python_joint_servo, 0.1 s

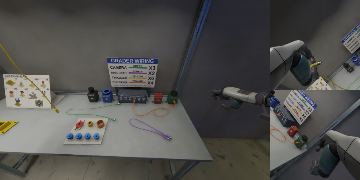R joints 115 97 -101 117 84 -26 -9, 628 -502 1102, 41 -1 -91, 81 46 36, 16, tips 24 32 133, 25 84 135, 8 54 92. L joints 116 70 -30 106 75 -108 12, 535 509 1580, 31 20 -93, -95 13 -29, 0, tips 24 -44 133, 27 -71 135, 9 -55 79. Torso joints 504. Base. Camera 187 3 1491, 82 3 -57, 4 -100 0
right.servo_j([2.002, 1.694, -1.758, 2.043, 1.460, -0.451, -0.164])
right.gripper.move(0.016)
right.move_thumb(0.024, 0.032, 0.133)
right.move_index(0.025, 0.084, 0.135)
right.move_middle(0.008, 0.054, 0.092)
left.servo_j([2.027, 1.227, -0.528, 1.847, 1.301, -1.879, 0.201])
left.gripper.move(0.000)
left.move_thumb(0.024, -0.044, 0.133)
left.move_index(0.027, -0.071, 0.135)
left.move_middle(0.009, -0.055, 0.079)
torso.move(0.504)
base.move(0.000, 0.000, 0.000)

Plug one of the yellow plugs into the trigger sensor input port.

right.gripper.move(0.017)
right.move_thumb(0.024, 0.033, 0.133)
right.move_index(0.026, 0.084, 0.135)
right.move_middle(0.008, 0.054, 0.093)
left.move_thumb(0.026, -0.054, 0.128)
left.move_index(0.029, -0.060, 0.128)
